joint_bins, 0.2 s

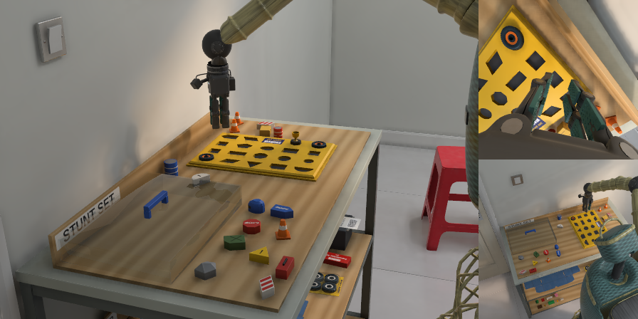R joints 121 26 24 79 -43 -53 -6, 882 -318 896, 0 1 -100, 44 -90 0, 31. Torso joints 629. Camera 296 1398 1512, 27 -88 -38, -96 -28 -3

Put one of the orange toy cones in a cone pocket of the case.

128 139 125 122 126 124 115 72 128
